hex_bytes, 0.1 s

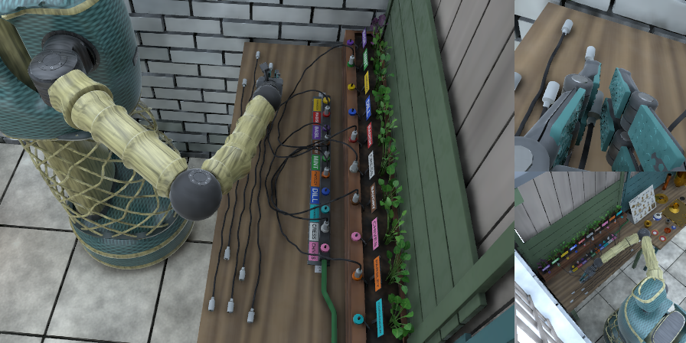R 52 1166 1199, 10 47 88, 99 1 -12, 13. Base. Camera 1246, 0 82 57, 100 0 0

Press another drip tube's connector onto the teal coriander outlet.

8477FF7877B979B832FFF800800800
